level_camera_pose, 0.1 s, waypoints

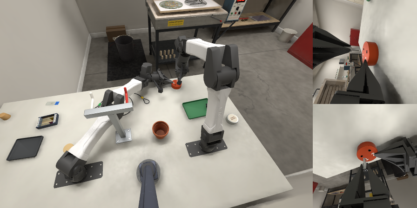R 147 559 613, 2 94 35, -100 0 6, 13. L 104 606 625, 93 23 28, -23 97 -3, 0. Camera 1456, 0 81 59, 100 0 0
R537640403502594535400500506013 L526652406593523528477597497000

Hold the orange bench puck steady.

R537640403495594533400497491003 L526652406593525528475597496000
